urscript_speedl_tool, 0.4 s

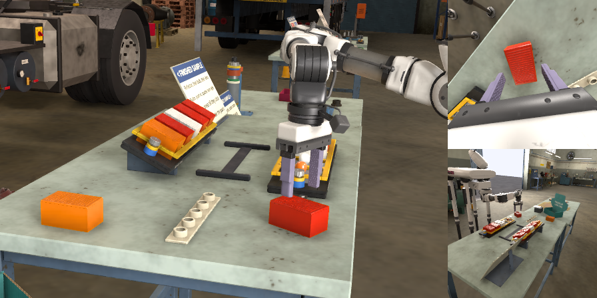R 158 345 1079, 0 100 -1, -67 -1 -75, 76. Base. Camera 427, 1 25 97, 100 -4 0

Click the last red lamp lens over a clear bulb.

speedl(in_tool([0.000, 0.000, 0.073, 0.00, 0.00, 0.00]), a=5)
rq_move(79)
set_base([0.000, 0.000, 0.000])
